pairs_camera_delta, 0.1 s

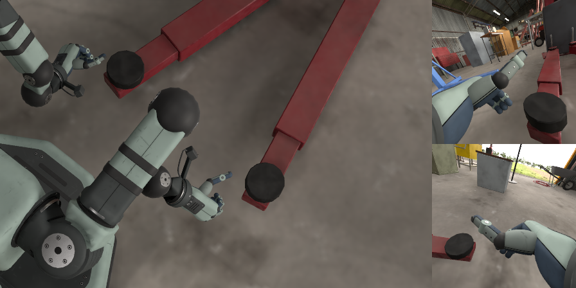R 0 122 1631, 32 -11 94, 65 75 -13, 0, tips 81 24 76, 17 36 99, 4 37 98, -10 38 96. L -316 -210 1815, 50 4 87, 0 100 -4, 0, tips 94 -37 50, 17 -36 99, 4 -37 98, -9 -39 96. Camera 1876, 8 -31 -95

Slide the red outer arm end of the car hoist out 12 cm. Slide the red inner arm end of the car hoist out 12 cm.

R: position x=+11 y=-5 z=+14 rotation rx=-2.5 ry=+1.1 rz=-9.2 thumb thumb_x=+2 thumb_y=+1 thumb_z=-3 index index_x=+0 index_y=+0 index_z=+0 middle middle_x=+0 middle_y=+1 middle_z=-1 ring ring_x=+0 ring_y=+0 ring_z=+0 | L: position x=+9 y=+0 z=-1 rotation rx=+1.3 ry=-4.0 rz=+2.5 grip=+1 thumb thumb_x=+0 thumb_y=+0 thumb_z=+0 index index_x=+0 index_y=+0 index_z=+0 middle middle_x=+0 middle_y=+0 middle_z=+0
